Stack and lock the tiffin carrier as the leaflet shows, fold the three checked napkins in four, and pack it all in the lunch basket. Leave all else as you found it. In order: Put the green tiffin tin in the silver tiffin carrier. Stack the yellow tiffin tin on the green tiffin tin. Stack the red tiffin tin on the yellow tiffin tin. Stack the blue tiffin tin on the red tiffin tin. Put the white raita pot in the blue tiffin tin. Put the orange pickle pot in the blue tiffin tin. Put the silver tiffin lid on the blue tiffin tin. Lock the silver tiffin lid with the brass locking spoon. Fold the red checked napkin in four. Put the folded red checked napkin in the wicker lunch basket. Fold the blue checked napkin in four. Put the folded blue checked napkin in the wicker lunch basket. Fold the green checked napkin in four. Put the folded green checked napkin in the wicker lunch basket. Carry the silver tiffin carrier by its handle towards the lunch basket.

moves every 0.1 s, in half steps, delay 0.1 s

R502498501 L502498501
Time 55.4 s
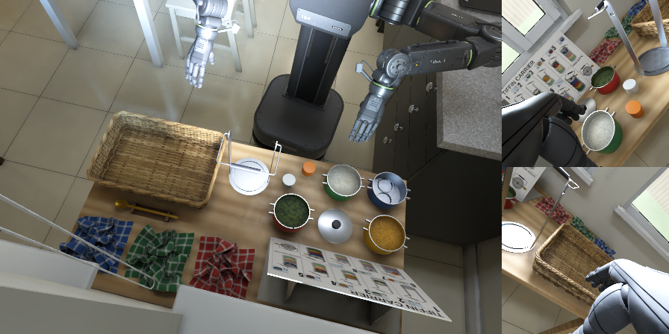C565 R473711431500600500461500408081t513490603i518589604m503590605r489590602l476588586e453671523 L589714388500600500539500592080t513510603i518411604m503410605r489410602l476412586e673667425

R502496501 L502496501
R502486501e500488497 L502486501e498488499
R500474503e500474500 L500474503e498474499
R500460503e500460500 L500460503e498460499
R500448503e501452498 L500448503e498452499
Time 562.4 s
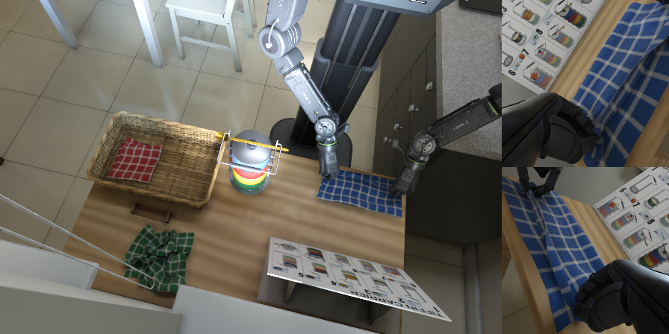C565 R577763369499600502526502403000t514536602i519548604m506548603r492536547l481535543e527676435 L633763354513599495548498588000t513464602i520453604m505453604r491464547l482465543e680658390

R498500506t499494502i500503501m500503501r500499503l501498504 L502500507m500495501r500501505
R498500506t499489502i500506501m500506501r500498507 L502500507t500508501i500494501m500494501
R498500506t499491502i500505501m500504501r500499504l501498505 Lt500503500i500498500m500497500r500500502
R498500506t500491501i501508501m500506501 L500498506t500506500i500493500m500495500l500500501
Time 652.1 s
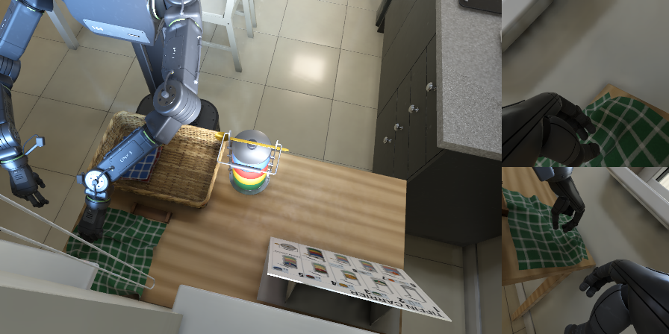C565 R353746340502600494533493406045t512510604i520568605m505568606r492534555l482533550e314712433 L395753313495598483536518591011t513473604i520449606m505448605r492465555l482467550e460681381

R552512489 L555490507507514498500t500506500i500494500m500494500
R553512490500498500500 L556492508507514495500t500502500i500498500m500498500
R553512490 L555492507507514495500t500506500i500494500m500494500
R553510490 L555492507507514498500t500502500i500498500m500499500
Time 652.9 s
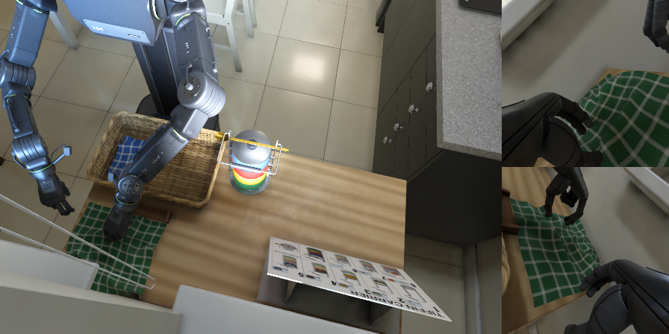C565 R371751336502600495533495406045t512510604i520568605m505568606r492534555l482533550e326714426 L413750315495599491552510585030t512482604i520439606m505439606r492466555l482467550e476673382

R552510489 L550492509505514497500t500505500i500495500m500495500
R550510490500500500500 L548492509505512497500t500501500i500498500m500499500
R543510492 L540494508505510497500t500504500i500496500m500496500
R532508496 L532494506504508498500
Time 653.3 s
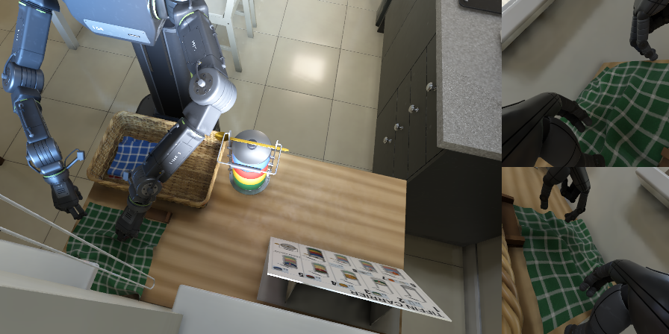C565 R381753333502600495533495406045t512510604i520568605m505568606r492534555l482533550e333714423 L422749316497600494559507581038t512486604i520435606m505435606r492466555l482467550e483671384

R518504497
R507500501 L507496504
L502498504
hold
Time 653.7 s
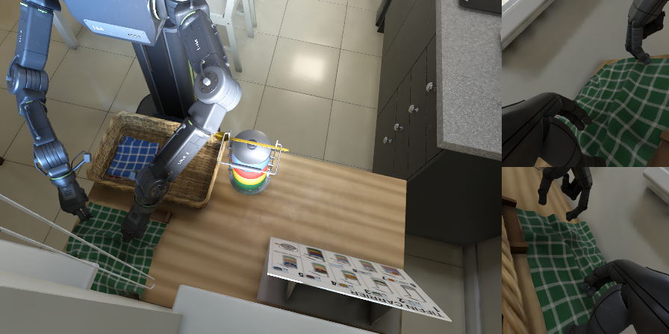C565 R384754333502600495534495406045t512510604i520568605m505568606r492534555l482533550e337714421 L426749316497600496561505579043t512489604i520433606m505432606r492466555l482467550e486671385

hold
R499504502
R499510502
R499518502
R497522503
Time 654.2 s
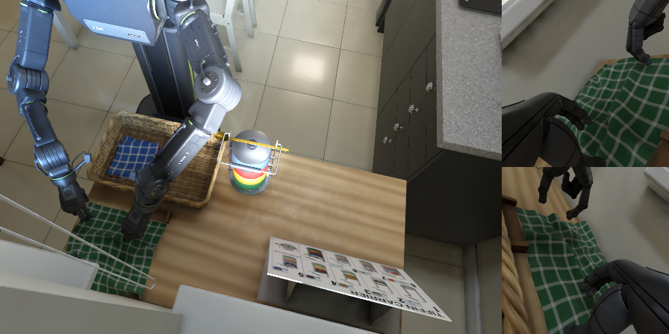C565 R384755333502600495533495406045t512510604i520568605m505568606r492534555l482533550e337715421 L426749316497600496561505579043t512489604i520433606m505432606r492466555l482467550e486671385

R497526503
R497526503
R497524503
R497520503
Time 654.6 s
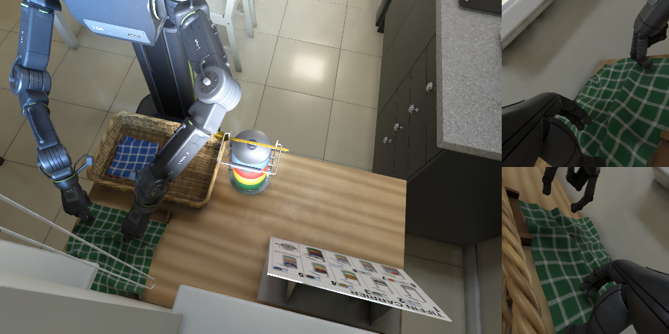C565 R383760333502600495533495406045t512510604i520568605m505568606r492534555l482533550e338716422 L426749316497600496561505579043t512489604i520433606m505432606r492466555l482467550e486671385

R499514502
R499512502
R499508502
R499506502
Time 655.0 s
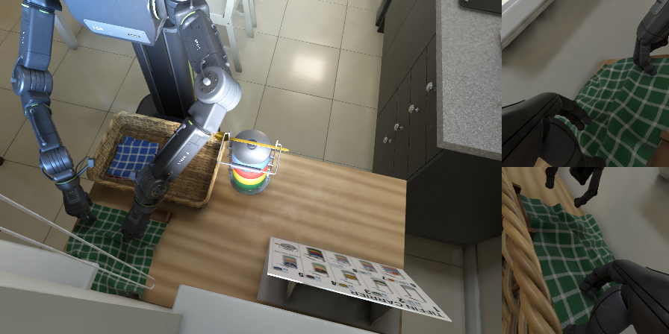C565 R383763332502600495534495406045t512510604i520568605m505568606r492534555l482533550e339717422 L426749316497600496561505579043t512489604i520433606m505432606r492466555l482467550e486671385

R497506503
hold
hold
R499504502
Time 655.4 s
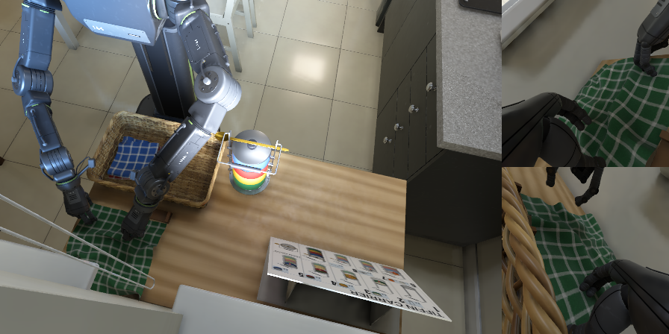C565 R383763333502600495534495406045t512511604i520568605m505568606r492534555l482533550e339717423 L426749316497600496561505579043t512489604i520433606m505432606r492466555l482467550e486671385

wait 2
Rt500500501
Rt500501501i500499500m500499500
hold
Rt500502500
Rt501507499i500497499m500497499r500500499l500500499
Rt500501500i500499500m500499500r500501500l500500501
Rt500506500i500497500m500497500r500500499l500501500
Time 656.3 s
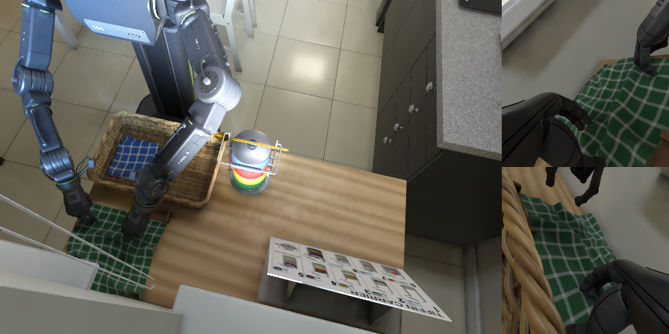C565 R383763332501600496533495406043t512511605i520567605m505567605r492533555l482533550e339717422 L426749316497600496561505579043t512489604i520433606m505432606r492466555l482467550e486671385

Rt500502500r500500501l500500501
Rt500504500
Rt501509499i500496500m500496499r500500499l500500499
Rt501512498i500495499m500495498r500500497l501500498
Rt501511498i500495499m500495499
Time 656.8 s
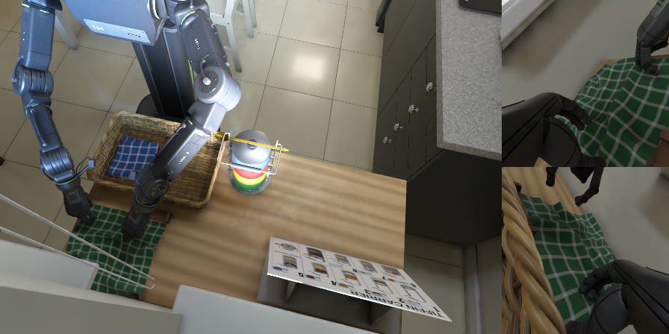C565 R383763332502600496533495406030t513519604i520561605m505561604r492534554l482533549e339717422 L426749316497600496561505579043t512489604i520433606m505432606r492466555l482467550e486671385

Rt500508499i500496500m500496500r500500498l501501498
Rt500502500r500500498l501500498
Rt500503500i500497500m500497500r500500498l500500498
Rt500501501r500500498l500500498
Rt500503500i500497500m500497500r500500498l500500498
